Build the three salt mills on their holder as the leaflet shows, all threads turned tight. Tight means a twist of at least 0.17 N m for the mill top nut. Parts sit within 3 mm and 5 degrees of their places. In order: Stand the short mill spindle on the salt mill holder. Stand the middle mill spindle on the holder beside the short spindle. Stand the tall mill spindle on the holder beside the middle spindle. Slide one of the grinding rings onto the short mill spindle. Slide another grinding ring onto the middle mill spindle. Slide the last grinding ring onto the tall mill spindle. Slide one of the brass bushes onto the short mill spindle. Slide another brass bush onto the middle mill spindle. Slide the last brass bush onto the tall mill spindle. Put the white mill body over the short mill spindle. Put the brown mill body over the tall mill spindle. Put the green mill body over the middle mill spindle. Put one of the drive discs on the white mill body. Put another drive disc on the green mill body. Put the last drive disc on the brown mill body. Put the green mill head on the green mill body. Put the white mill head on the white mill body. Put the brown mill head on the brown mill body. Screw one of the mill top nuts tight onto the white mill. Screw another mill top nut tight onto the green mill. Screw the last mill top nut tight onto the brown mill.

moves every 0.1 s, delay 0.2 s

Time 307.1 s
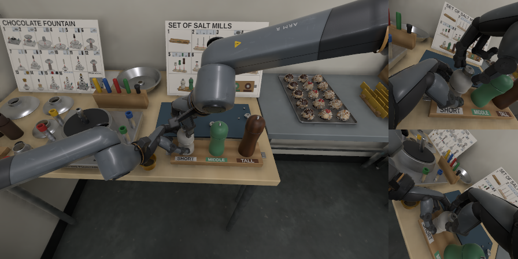C548 R493599339500600500444500583031t517523623i526571625m506570625r487541566e584514298 L492617339586550513518495402055t517489624i527418625m506417625r487460567e381575264 E500549

hold
Rt500502500i500497500m500497500 Lt500498500i500502500m500502500
Rt500508500i499494500m500495500 L500500500t500493500i499508500m500508500
R500500500t500510500i499494500m500495500
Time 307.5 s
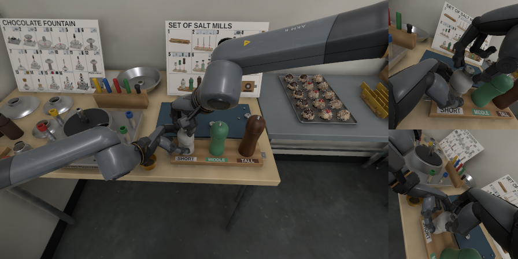C548 R493599340499600500438499578031t517523623i526571625m506570625r487541566e587515298 L492617339586550513518495402055t517489624i527418625m506417625r487460567e381575264 E500549

R500500500500501499500t500504500i499494500m500495500e497496500 L500500500t500492499i500503500m500503499r500500499
Rt500497500i500495500m500495500e497496500 Lt501482497i499507499m500507498r500500497
Rt501505499i500497499m500498499 Lt502472493i499513497m500513496
Rt502516495i500494497m500495497r500500498 Lt502473493i499515497m500515496r500500497
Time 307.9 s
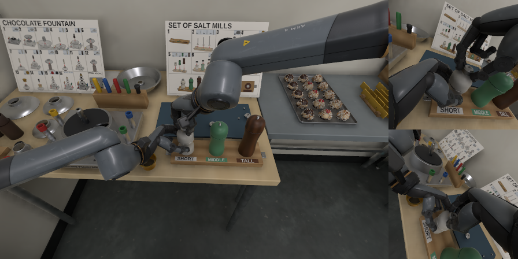C548 R493600340499600500438500579020t516529624i525565625m506565625r487541566e586515298 L492617339586550513518495402043t517484624i526424625m506424625r487460567e381575264 E500549

R500500500500503500500t503525492i499491497m500493496r500500497 Lt503471492i499516497m500516496r500500497
R500500500500519500500i499490496m500492496e492501504 Lt503472493r500500497
R499500500500535500500t503524491i499488496m500490496r500500497 Lt502474493i499514497m500515496r500500497
R498500501500544500500t503523492r500500497 Lt502475494m500513497r500500497
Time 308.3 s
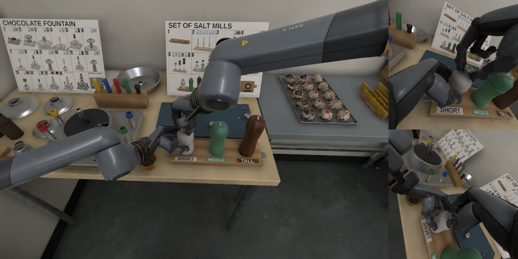C548 R493600340500600500440500580017t517531623i525563624m506564624r487541565e585514298 L492618339586550513518495402039t517481623i526425624m506424624r487460563e381575264 E500549

R498499502500548500500 Lt502477495i499512498m500512497
R499499502500550499500t504522492r500500497 Lt502479495i499511498r500499497
R500500501500550499500i499490497 Lt502480496m500511497
R500500501500550499500t504521493m500491497r500501497e456504509 Lt502481496i499510498
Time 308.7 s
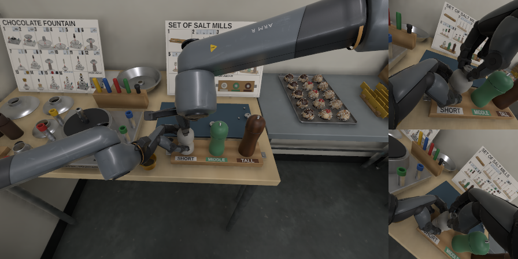C548 R492599340499600500496500600016t515531623i525562624m506564624r487541561e573512302 L492617339586550513518494402039t517481624i526425625m506425624r487460559e381575264 E500549

R500500501500550499500i499491497 Lr500499499
R500500501500550500500t505520493r500501498e461509505 Lm500510497
R500500501499550500500r500501498
R500500501499549500500
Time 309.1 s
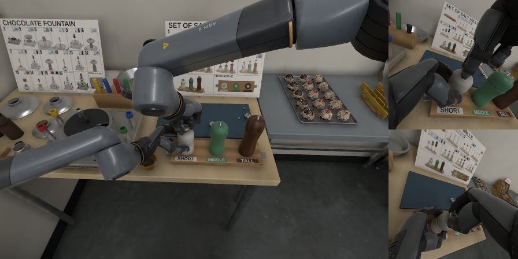C548 R493600340499600500565500576016t515531623i525562624m506564624r487541558e555514306 L492618339586550513518494402040t517481624i526425625m506425624r487459557e381575264 E500549

R500500501499549500500t505519494r500501499
R501501500499550500500i499492497m500491496e483519504
R501501500499549500500e486515502
R500500500500533500500t507519494
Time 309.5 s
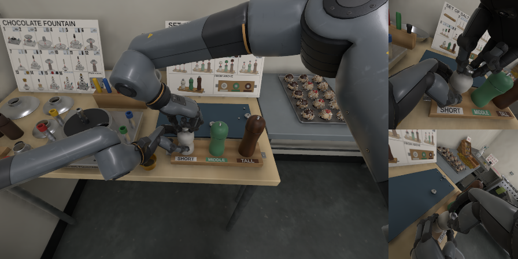C548 R493599341499600500599500513017t515531623i525562624m506565624r486542556e544522308 L492618339586550513518495402040t517481623i526425625m506424624r487458557e381575264 E500549

R499500500500513500500
Rt504520493i499493498m500488496 Lt503479495i499510498m500511497r500499500
Rt503520493i499492498
Rt503518494i499493498m500489496
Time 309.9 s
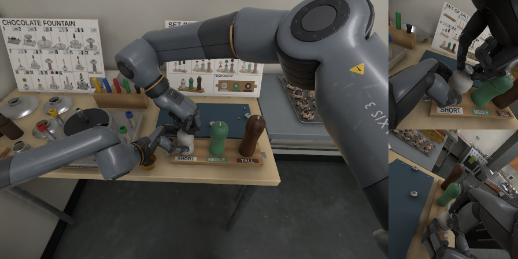C548 R493599341500600500594500465015t517532623i525561624m506566624r486543556e540526308 L492617339586550512517495402040t516481623i526426625m506425624r487458557e381574264 E500549

Rt501507498i500497499m500495498 Lt504478495m500512497
Rt500499500i500501500m500501500
Rt500499500i500501500
R500499500500499501500t500498500i500502500m500502500
R500499500500486501500t500498500i500502500m500502500
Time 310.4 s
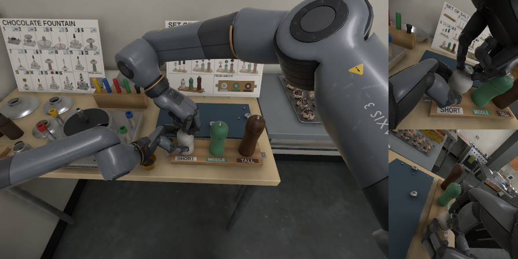C548 R493599341500600500594500465017t517531623i525561624m506566624r486543556e540526308 L492617339586550513517495402040t516482623i526426624m506425624r486457557e381575264 E500549

R499500499500471500500t500495500i500505500m500504500
R499499499501463500500t500494500i501507500r500499505
R500499499501461500500m500501500
R500499500500461500500r500499505e512478493
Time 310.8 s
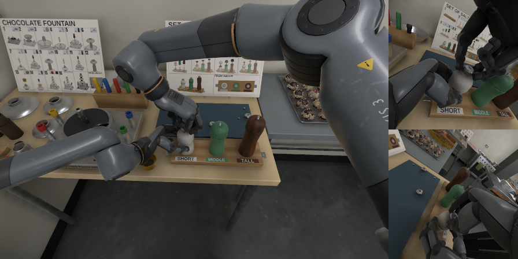C548 R493599341499600500599501486023t517528623i525565624m506569625r486543556e541523308 L492617339586550513518495402040t517482623i526426624m506425624r486457557e381575264 E500549

R500500500500462500500r500499505
R500499499500474500500r500499505
R500499499500490500500r500499504
hold
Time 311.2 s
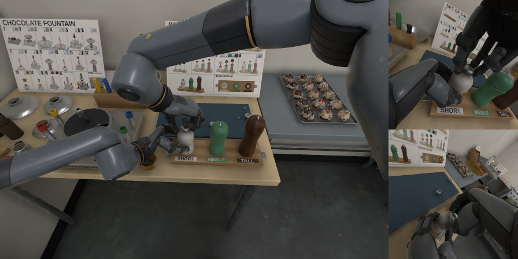C548 R492600341499600500590501543031t517523623i526570624m506571625r487541562e546514305 L492617339586550513518495402040t517482623i526426624m506425624r486457557e381575264 E500549

Rr500500501
R500500500500500500500r500500501
hold
Rt500504500i500497500m500496500
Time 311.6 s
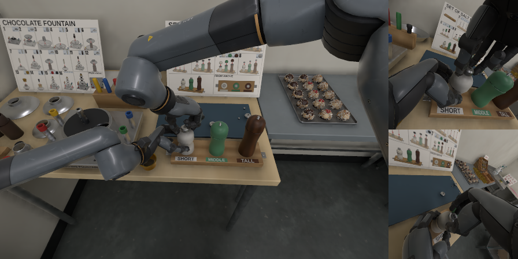C548 R492599340499600500586501551031t517523623i526571624m506570625r487540566e547513305 L492617339586550513518495402040t517482623i526426624m506425624r486457557e381575264 E500549

R501501500501501499500t500509500i499492500m500490500
R502502500t500502500i500500501m500499500
Rt501510498i500496499m500496498r500500498
Rt502519494i499493498m500493496r500500497
Rt503528490i499487496m500488495r500500497
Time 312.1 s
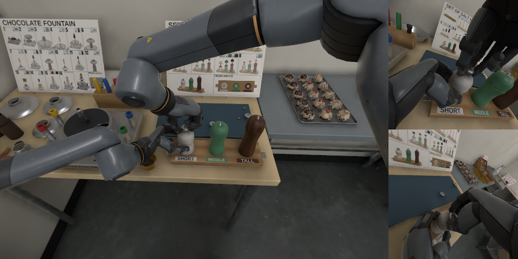C548 R493600340500600501586499551021t517528623i525566625m506565625r487540567e547513305 L492617339586550513518495402040t517482623i526426624m506425624r486457557e381575264 E500549

Rt503525491i499490497r500500497
R500500500t503525491i499489497m500486495r500500497
R500500500500509500500r500500497
R501500501500529500500t503525490r500500497
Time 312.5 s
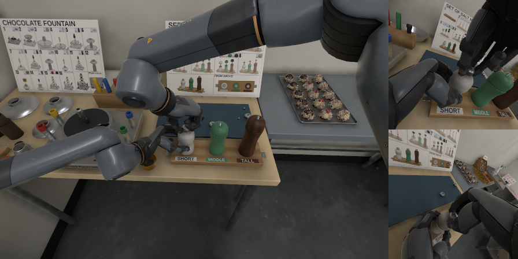C548 R493600340500600501586499551016t517532623i525563624m506565624r487540563e547513305 L492617339586550513518495402040t517482623i526426625m506425624r486457557e381575264 E500549

R501500501500545500500t503521493i499493498m500489496r500500497
R501501500500551500500t505519494i500495498m500489496
R501501499500544500500i500497499r500501498
R502500499500525500500t505517494i500499499r500501498
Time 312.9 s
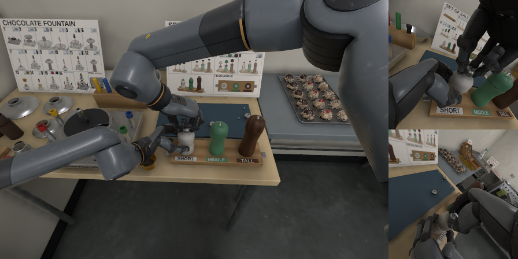C548 R493600341501600501599499515015t515532623i525560623m506565624r487541560e542519306 L492617339586550513518495402040t516482623i526426625m506425624r486457557e381575264 E500549

Rt505519493i500498499
R499501499t503520493i500497499m500486494r500501499
Rt502521492i500496499m500484493
Rt501522492r500501499
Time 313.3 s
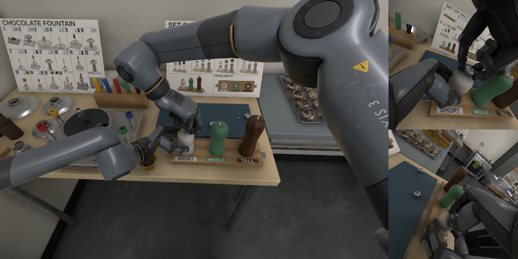C548 R493600341501600501596499474014t518533622i525559623m506566625r487541557e540525308 L492617339586550513517495402040t516482623i526426624m506425624r486457557e381575264 E500549

Rt501523491i500495499m500482493 Lt505478496m500511497
Rt501513496i500498500m500490497
R499500498t500501500i500500499m500499500r500500501
Rt500499500i500501500m500501500
Rt500499500i500502500m500502500
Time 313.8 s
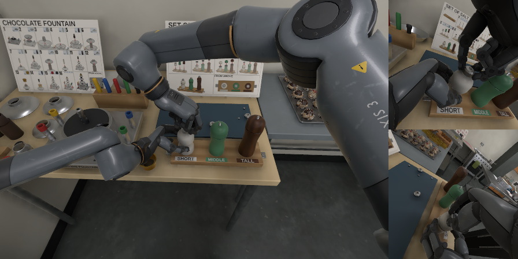C548 R493600341501600501596499473013t518533623i525558623m506566625r486543556e540525308 L492617339586550513517495402040t516482623i526426624m506425624r486457557e381575264 E500549

R500500499500491500500t500499499i500503500m500502499
R500500499499476500500t500498500i500503500m500503500
R499499499499464501500t499494500i501507501m500503500r500499503 L500500500
R499499498500460501500t498493500i501508501m500502500r500499505
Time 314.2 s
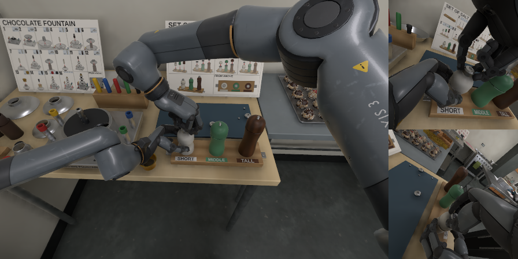C548 R493600341501600501598499478018t519530623i525561623m506568625r486543557e540524308 L492617339586550513518495402040t517482624i526427624m506425624r486457557e381575264 E500549

R500499499500459500500t498493500i501507501r500499505e512477493
R500499499500460500500t499497501i500503501r500499505
R500499499500468500500i500501501r500499505
R499499499500484500500t500501500
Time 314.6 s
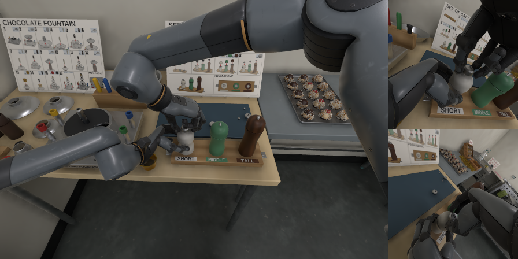C548 R493600341501600500594499534030t517523623i526569624m506571624r487541561e544516306 L492618340586550513518495402040t518482624i526426624m506425624r486457557e381575264 E500549

Rt500501500
R500500500 Lt502479495
R500500500500500500500
Ri500501500 Lt502480496i499509498m500509498
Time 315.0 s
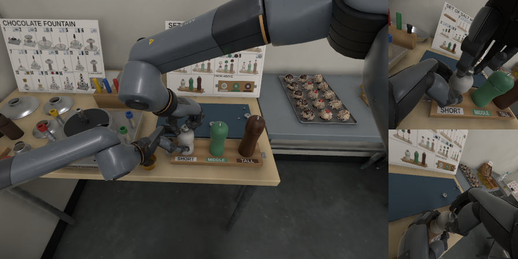C548 R493600340501600500580499559032t517523623i526570625m506571624r487540566e548512304 L492618340586550513518495402040t518482624i526426624m506425624r486457557e381575264 E500549

Lt501490498i500504499m500504499
Lt501500500i500500501m500501500
Lt500501500i500499500m500499500
R500500500500499500500 Lt500502500i500499500m500499500
R501500500500486500500 L501499500t500502500i500498500m500498500
R501499499500465500500 Lt500503500i500497500m500497500
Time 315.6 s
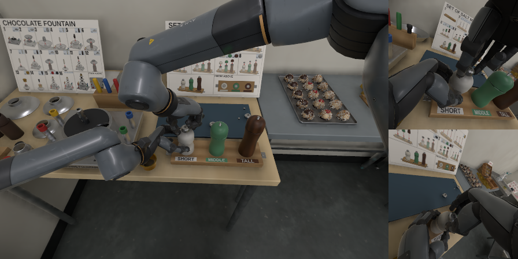C548 R493600340501600500580499559032t517523624i526571625m506571624r487540566e548512304 L492618339586550513518495402043t518484624i526425625m506424624r486457557e381575264 E500549

R500498498499452500500 L494498498t500506500i501494500m500493500r500501504
R500498498499448500500 L482496496m500495500r500502506e490485488
R500498499499447500500 L473494491t499503500i500496500r500502507e486478480
R500498499499447500500 L469491484t499500500r500501505
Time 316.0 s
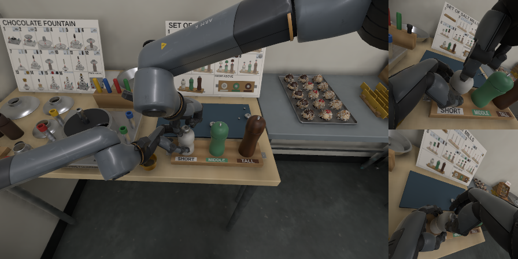C548 R493600340501600500547500588032t517523624i526571625m506571624r487540566e557509303 L491617339586550513518494402050t518487624i526421625m506420624r486457558e381574263 E500549

R501492499500461500500e537500489 L472485489r500501504
R502482500 L479478503
R505484504500502501500 L482473517499500501500
R509495508500511501500e504498498 L481473527498500503500e502461512
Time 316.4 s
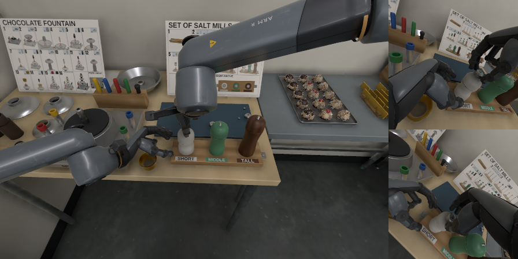C548 R493598340502600500477501597032t517523624i526571625m506571624r487540566e575508299 L479613335586550513518495402056t517490624i527418625m506417624r487460565e375561255 E500549

R513505511500516500500e496500502 L475474526498499507500e503462504
R514508512500518500500e492500503 L463475512497497512500
R514508512500518500500 L455477497496496515500
R514507511501518500500 L453479489495496516500
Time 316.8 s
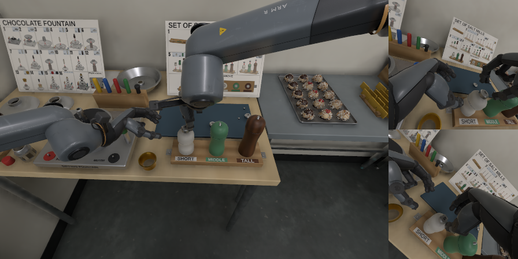C548 R497595343502600500488500599032t517523624i526571625m506571624r487540566e577507297 L469602344583555513519493402056t517490624i527417625m506417624r487460566e375544257 E500549

R515508510501518500500 L454481487495496517500
R516509512500519500500 L454481489495496517500
R516509513500519500500 L455482490495497517500
R515509513501518499500 L455482490494497517500
